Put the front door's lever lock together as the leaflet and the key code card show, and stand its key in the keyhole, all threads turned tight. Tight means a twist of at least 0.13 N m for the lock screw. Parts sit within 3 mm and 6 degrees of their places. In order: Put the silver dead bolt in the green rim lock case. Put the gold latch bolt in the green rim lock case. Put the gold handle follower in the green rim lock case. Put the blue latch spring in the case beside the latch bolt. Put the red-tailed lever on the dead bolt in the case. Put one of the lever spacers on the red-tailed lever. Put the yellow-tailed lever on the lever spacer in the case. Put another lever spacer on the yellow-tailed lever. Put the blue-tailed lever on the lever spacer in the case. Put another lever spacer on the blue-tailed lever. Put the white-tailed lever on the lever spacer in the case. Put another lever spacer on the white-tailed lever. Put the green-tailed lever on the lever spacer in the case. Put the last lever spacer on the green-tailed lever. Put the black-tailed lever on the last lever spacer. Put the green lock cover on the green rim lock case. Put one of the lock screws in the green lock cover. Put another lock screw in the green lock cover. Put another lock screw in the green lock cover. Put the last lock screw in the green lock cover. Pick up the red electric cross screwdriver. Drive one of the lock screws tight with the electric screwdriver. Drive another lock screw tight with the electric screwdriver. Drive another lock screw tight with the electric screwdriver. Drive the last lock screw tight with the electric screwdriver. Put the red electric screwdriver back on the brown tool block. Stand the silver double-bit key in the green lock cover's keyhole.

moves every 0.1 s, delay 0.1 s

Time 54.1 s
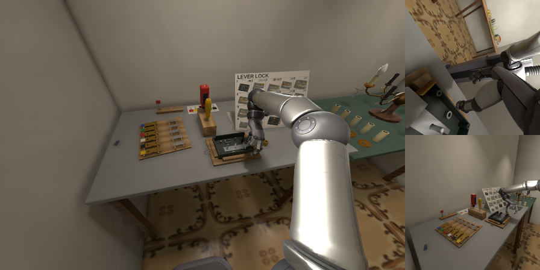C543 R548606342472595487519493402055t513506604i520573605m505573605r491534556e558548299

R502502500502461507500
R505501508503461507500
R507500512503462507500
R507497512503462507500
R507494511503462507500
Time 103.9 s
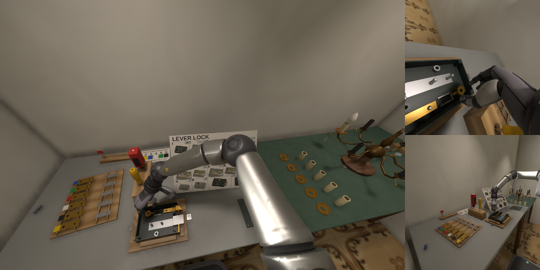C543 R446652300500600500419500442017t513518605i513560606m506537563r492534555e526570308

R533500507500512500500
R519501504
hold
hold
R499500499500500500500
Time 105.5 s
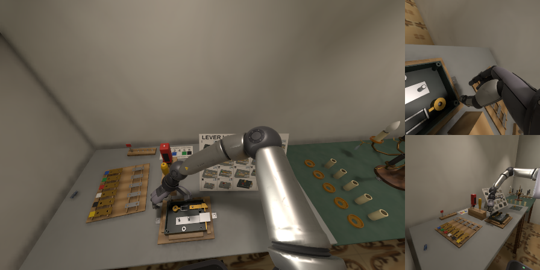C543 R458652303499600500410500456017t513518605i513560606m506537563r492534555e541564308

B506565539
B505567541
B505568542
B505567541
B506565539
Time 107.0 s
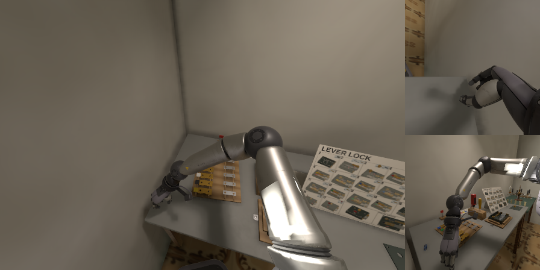C543 R459652303500600500410500456017t513518605i513560606m506537563r492534555e539564308

hold
hold
hold
R500501513500503500500t500502500i500498500
R501502528500507500500
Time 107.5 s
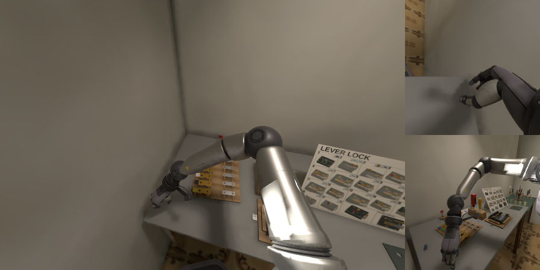C543 R458652303500600500410500456017t513518605i513560606m506537563r492534555e538564308

R502505546500514500500
R502507557500520500500
R503509563500526500500e503516502
R503509566500530500500e498515502
R503510566500532500500
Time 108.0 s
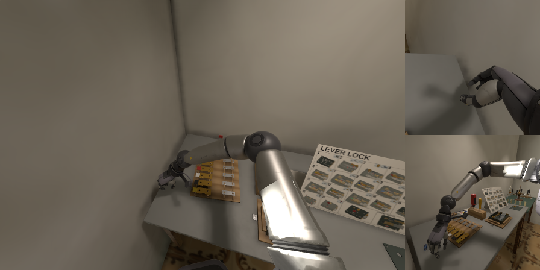C543 R459654325500600500402500481015t513520605i513559606m506537563r492534555e539569309

R503510566501532499500
R502511566501530499500
R502512564501528500500
R501518553501522500500
R501521538501515500500e483534497
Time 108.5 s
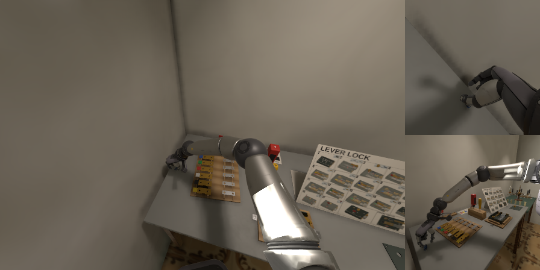C543 R461660354500600499404500527014t513520605i513559606m506537563r492534555e533576309

R500517521501508500500e489526497
hold
hold
hold
hold
R500502499500505500500
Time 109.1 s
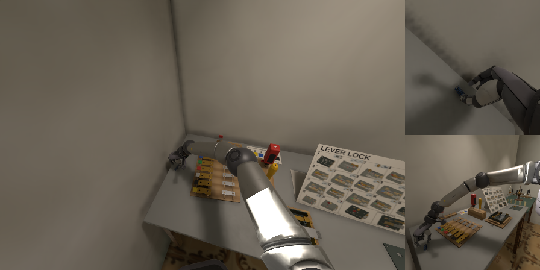C543 R461665362500600500407500536014t513520605i513559606m506537563r492534555e528585308

R500504498500510500500
R500506497500513500500
R500507497500513500500
R500508498500509500500
R500508499
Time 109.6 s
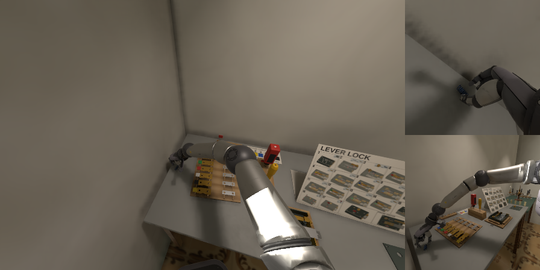C543 R461667361500600500412500548014t513520605i513559606m506537563r492534555e527582308

R500507499
R500506499
hold
hold
hold
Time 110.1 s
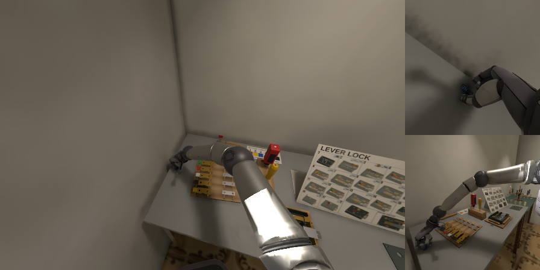C543 R461670361500600500414500551014t513520605i513559606m506537563r492534555e525584308

Rt500505500i500494500
hold
Rt500505500i500493500
Rt500505500i501493500
Rt500505500i501493500
Rt500505500i501493500
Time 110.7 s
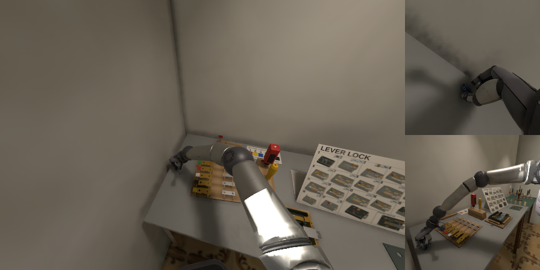C543 R461670361500600500414500551006t513525605i513552606m506537563r492534555e525584308

Rt500504498i500495498
Rt500508497i501491496m500500498r500500498
Rt501512495i502487494m500500497
Rt501513496i502488495r500500497
Rm500500497
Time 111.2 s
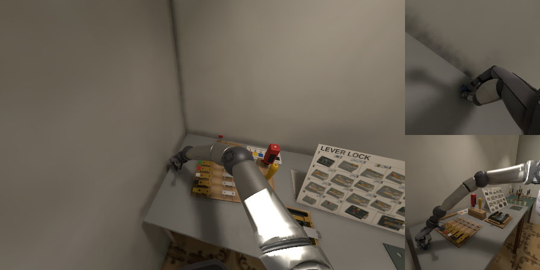C543 R461670361500600500414500551003t513527605i513549606m506537562r492534555e526584308

R500497499m500500497r500500498
R500494499i502489496r500500498
R500489499
R501486498500499500500m500500497r500500498
R505481495501492500500
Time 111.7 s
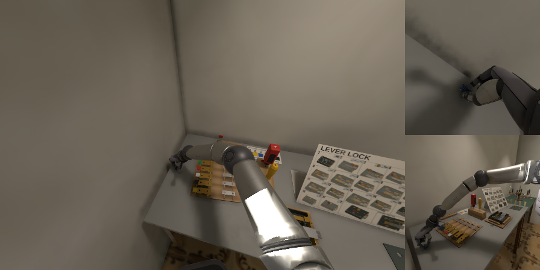C543 R461669361500600500414500552003t513527604i513548605m506537557r492534551e526582308

R511477491501484500500r500500498
R517479485502475500500m500500498r500501498
R522484482502469500500
R524491480503465500500
R523494481503464499500t502513496m500501499r500501499
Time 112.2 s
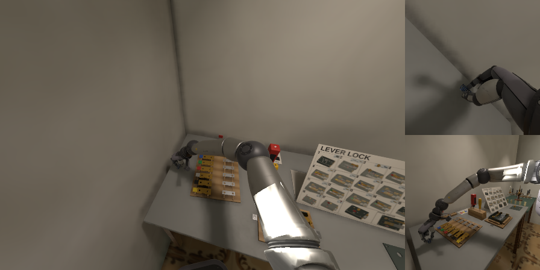C543 R466661357500600502404500528003t513527604i514548605m506537554r492535548e537580309

R522496481503464499500
R522496481503464499500
R523496481502464498500
R523495481502463498500
R524496480503463498500
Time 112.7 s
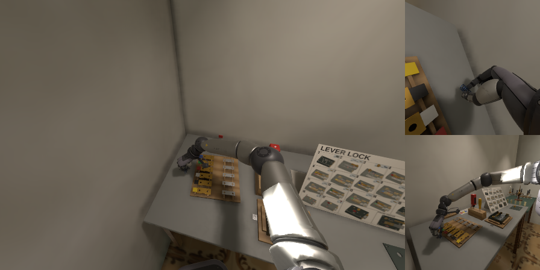C543 R476659350499600506402500479003t513527604i514548605m506538553r492536547e547584308

R525496479503465498500
R525497479502470497500
R523497480502476498500
R516498486501486498500
hold
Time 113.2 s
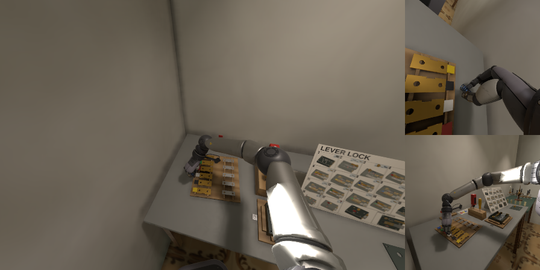C543 R488658341498600509427505432003t513527604i514548605m506538553r492536547e552584308

R501499498500498499500
R499500499
hold
B500500499
B499500491
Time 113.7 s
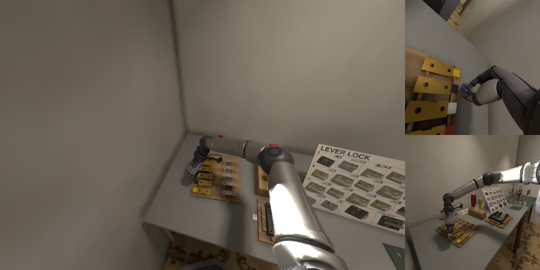C543 R490657339499600510432506427003t513527604i514548605m506538553r492536547e553583307

B496500477
B494501462
B492501449
B490502439
B489502432
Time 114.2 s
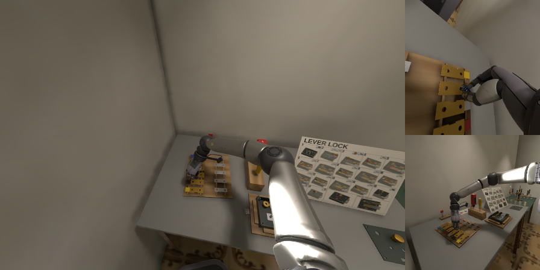C543 R490658339499600510432506427003t513527604i514548605m506538553r492536547e555583305

R499499499 B489502430
B489502433
B490502440
B492502449
B495501462
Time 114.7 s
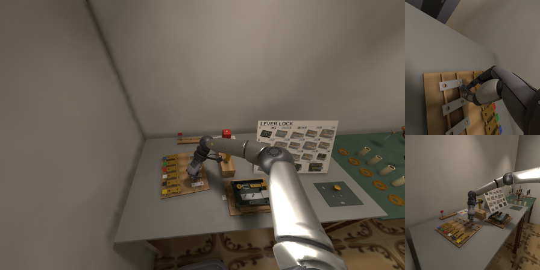C543 R489657339499600510432506427003t513527604i514548605m506538553r492536547e553583307

B497501478
hold
hold
hold
hold
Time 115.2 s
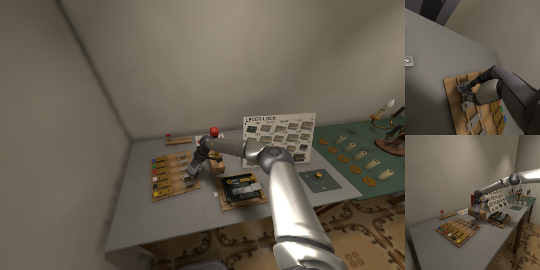C543 R490658339499600510432506427003t513527604i514548605m506538553r492536547e553583307

hold
R502492497501492500500
R505485495502484500500
R510480492503473500500
R514481489504467500500
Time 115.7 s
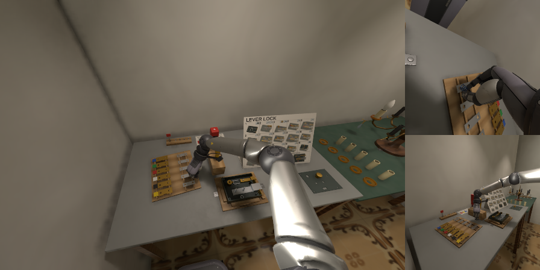C543 R490656339498599510435507424003t513527604i514548605m506538553r492536547e553582307

R517483487504462500500
R518486487504461500500
R518488488505461499500
R518490488505461498500
R518492489505461497500
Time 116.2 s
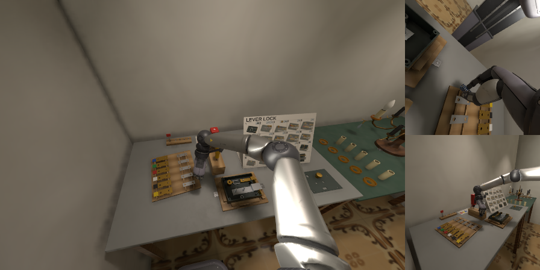C543 R497649334491599514487513402003t513527604i514548605m506538553r492536547e554577307

R518494489505461497500
R517495490505461497500
R517496491506461496500
R517498492506461496500
R517500494506462495500
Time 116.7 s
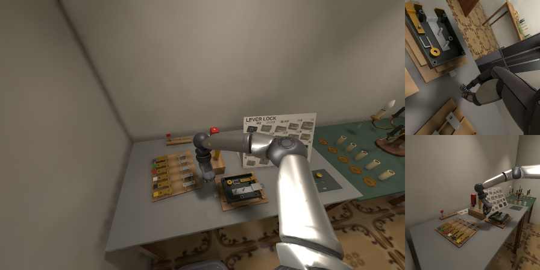C543 R505646330486598515545520413003t513527604i514548605m506538553r492536547e556572306

R517504497506462495500
R517505501506462494500
R516507503507462494500
R515506505507462493500
R515505505507462493500e509494496
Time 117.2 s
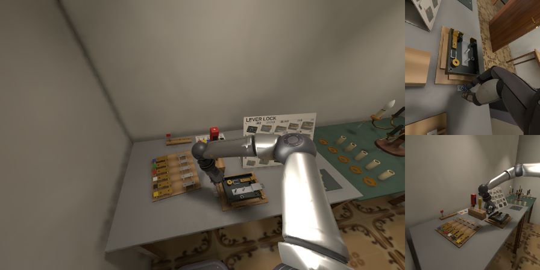C543 R513648329484598515587521455003t513527604i514548605m506538553r492536547e558568305

R515504505507462493500e512495495
R516503505507462492500
R517502504508462492500
R517500504508463491500
R517500503508463491500
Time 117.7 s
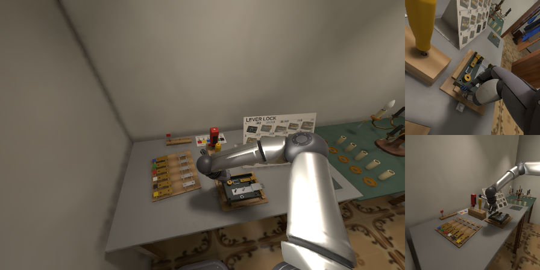C543 R520650332485597517598513512003t513527604i514548605m506538553r492536547e563565303

R517499503508463490500
R518499503508463490500
R519498502509463490500
R519499502509463489500e528495482
R519499502509463488500
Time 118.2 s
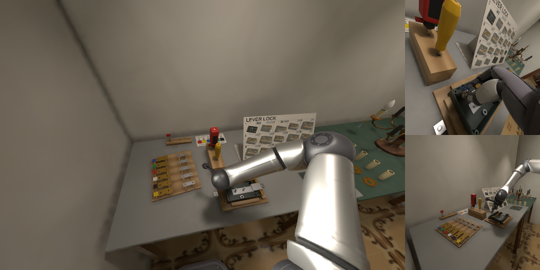C543 R529650334489597521577495564003t513527604i514548605m506538553r492536547e571560298

R520500502509464488500
R521501502509464488500
R522503502510464488500
R521508502510464487500t503513496r500501499
R520513502510465487500
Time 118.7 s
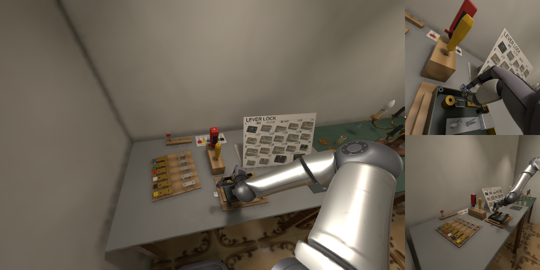C543 R537650335492596528535476591003t513527604i514548605m506538553r492536547e583559288

R515517501508470488500
R509518500506477490500e511512493
R504512499504486494500e506509497
R501506499e503507498
hold
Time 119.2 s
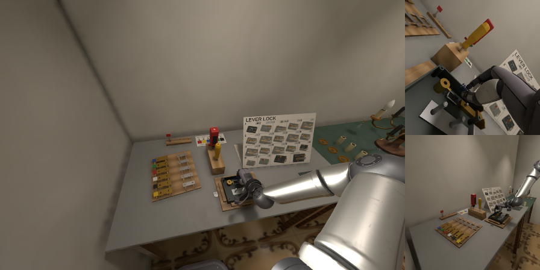C543 R545657336494593537485463592003t515527605i514548605m506538553r492537547e589563283

hold
hold
hold
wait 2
R498500500500497500500t500513496
R498502500500494499500
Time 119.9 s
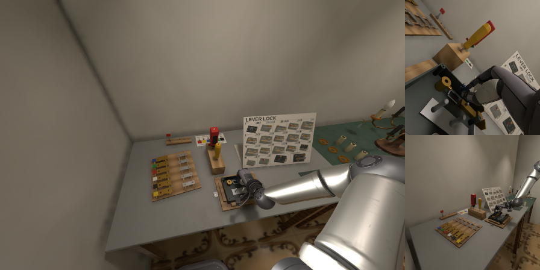C543 R545657336493593537484462591003t515527605i514548605m506538553r492537546e590563283

R499504500500494499500
R499505499
R499506499
R499506499
R499506500
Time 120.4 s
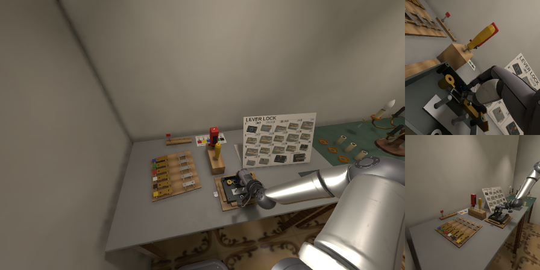C543 R544659336492593537478462590003t514527604i514548605m506538553r492537546e590564283

R500507500
R499506500
R499506499
R499506499
R499507499
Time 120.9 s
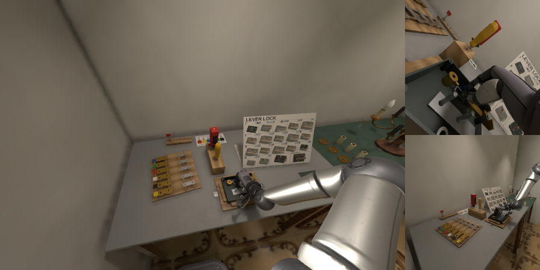C543 R544662336492593537478462590003t514527604i514548605m506538553r492537546e589566285

R499506500
hold
hold
hold
R499498499
R499494499
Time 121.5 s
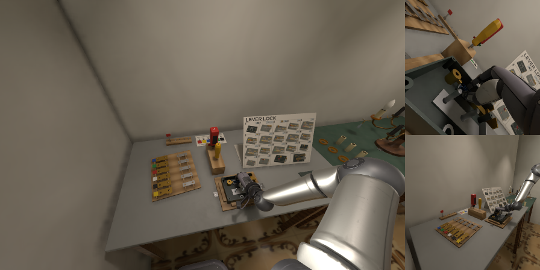C543 R544664336492593537478462590003t514527604i514548605m506538553r492537546e589568286

R499484500
R500475500
R499478500
R499487499e505492492
hold
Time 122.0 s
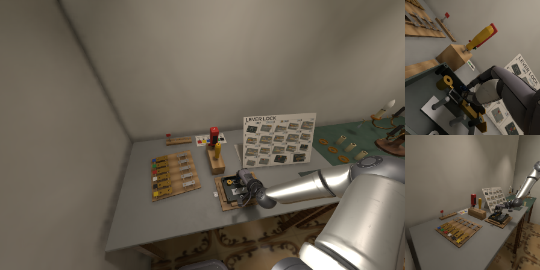C543 R545658336492593537478462590003t514527604i514548605m506538553r492537546e590563283

hold
hold
hold
R499501500499502502500
R499503500499503504500
R499505500499503504500
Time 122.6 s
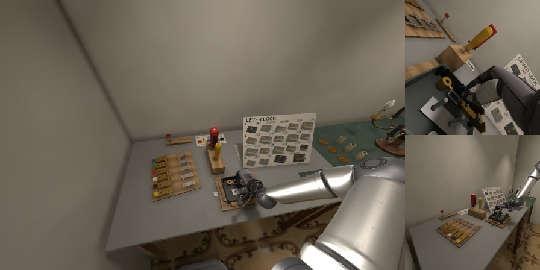C543 R545657336492593537478462590003t514527604i514548605m506538553r492537546e591563282

R499506500
R499507499
R499506500
R499506500
R499506499
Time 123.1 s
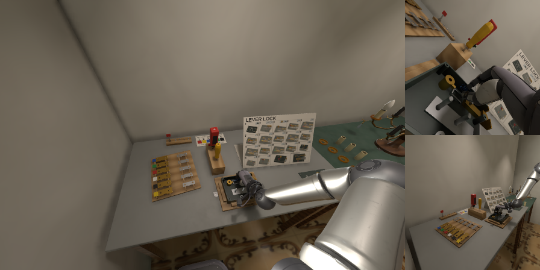C543 R544660336489593536482463591003t514527604i514548605m506538553r492537546e591566283

R499507499
R499507499
R500507500
R500506500
R499505500
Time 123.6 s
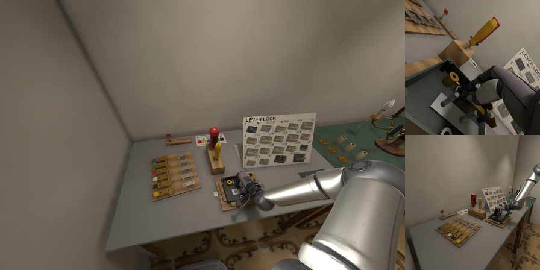C543 R544664336489593536482463591003t514527604i514548605m506538553r492537546e590568284

Rt500513496
hold
hold
Rt500512497i501490497
Rt500505499i500496499
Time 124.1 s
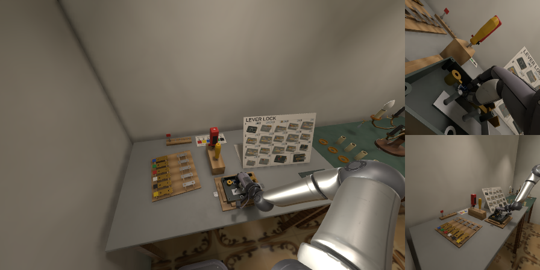C543 R544665336489593536482463591003t513527604i514548605m506538553r492537546e590569285

Rt500499500i501500500
Rt500498500i500501500
Rt501497500i500502500
Rt501497500i500503500
Ri499504500m500500501r500499501
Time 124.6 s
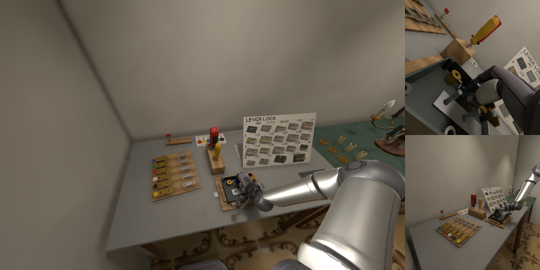C543 R544665336489593536482463591006t513525605i513550606m506538553r492537546e590569285

Rt500499500m500501503r500498505
Rm500500504r500497505
Rt499501500m499499507r500498506
Rr500499505
R499497499m500500502
